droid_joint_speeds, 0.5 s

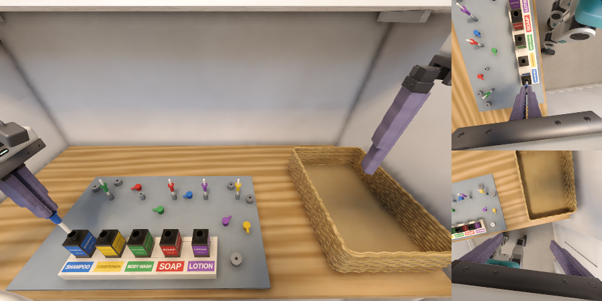R joints 140 36 -111 96 -50 97 -125, 405 -173 392, 0 0 -100, 0 -100 0, 128. L joints 83 113 -65 129 -76 103 -52, 229 465 238, 0 0 -100, -94 -34 0, 5. Torso joints 399. Base. Head 20 37. Camera 152 30 562, 75 27 -60, 34 -94 0

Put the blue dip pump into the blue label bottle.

[0.00, 0.00, 0.00, 0.00, 0.00, 0.00, 0.00, 0.00, -0.05, 0.05, -0.16, 0.04, -0.09, -0.19, -0.05, 1.00, 0.000, 0.000, 0.000, 0.000, 0.00, 0.00]
